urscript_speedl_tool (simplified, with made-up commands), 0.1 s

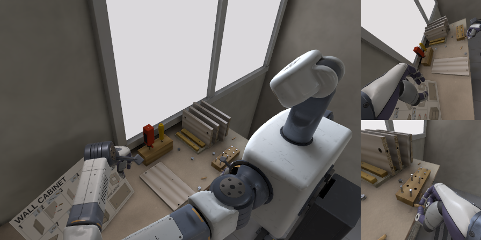R 262 1021 814, -41 85 33, 63 0 78, 0, tips 17 36 106, 19 54 108, 7 44 69, -10 41 61, -22 41 55. L -176 712 566, 0 100 0, -12 0 -99, 26, tips 15 -26 125, 24 -67 125, 6 -67 125, -10 -40 66, -21 -39 60. Base. Camera 1031, 2 64 77, 100 -4 0

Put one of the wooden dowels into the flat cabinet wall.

right: speedl(in_tool([0.138, -0.117, -0.056, 0.00, 0.00, 0.00]), a=5)
right: rq_move(254)
right: set_thumb([0.010, 0.011, -0.001])
right: set_index([0.000, 0.000, 0.000])
right: set_middle([0.001, 0.000, -0.017])
right: set_ring([0.001, 0.010, -0.009])
right: set_little([0.000, 0.000, 0.000])
left: speedl(in_tool([0.000, 0.000, 0.000, 0.00, 0.00, 0.00]), a=5)
left: rq_move(186)
left: set_thumb([0.000, 0.000, 0.000])
left: set_index([0.000, 0.000, 0.000])
left: set_middle([0.000, 0.000, 0.000])
left: set_ring([0.000, 0.000, 0.000])
left: set_little([0.000, 0.000, 0.000])
set_base([0.000, 0.000, 0.00])
